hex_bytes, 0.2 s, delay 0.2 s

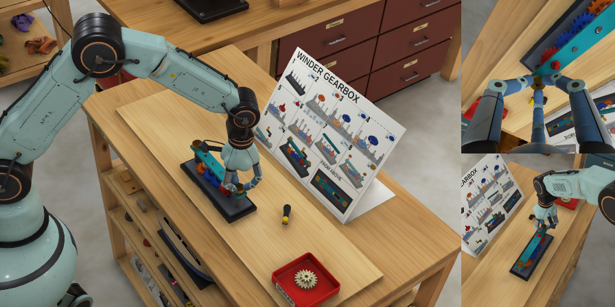R 41 1110 1043, -1 100 0, 64 0 77, 19, tips 0 -17 145, 15 7 145, -16 10 145. Base. Camera 1222, 1 69 72, 100 -2 0

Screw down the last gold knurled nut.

7FF80D7FE7F5809DC0FFF8007FE8048037E98008088027FF800800800
